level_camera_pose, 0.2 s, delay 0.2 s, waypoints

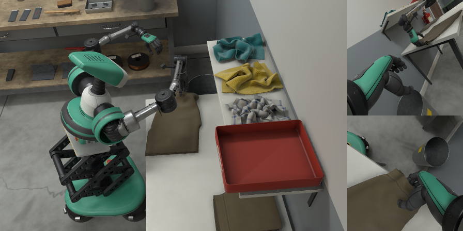R -41 1422 1454, 5 74 -67, -5 67 74, 46, tips 15 16 124, 21 78 126, 5 76 125, -12 75 121, -28 76 109. L -203 1386 1819, 36 87 -34, -63 50 59, 57, tips 15 -11 124, 21 -83 125, 4 -83 125, -13 -84 122, -27 -85 109. Base. Camera 2241, -4 74 67, 100 6 0
R490855613505574433495567574046t500500500i500500500m500500500r500500500l500500500 L449847705536587466437550559057t500500500i500500500m500500500r500500500l500500500 B500500500

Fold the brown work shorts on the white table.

R490857613505575434496566575033t500506500i500491500m499492500r500492500l500492500 L449847705536587467436549559057m500499500
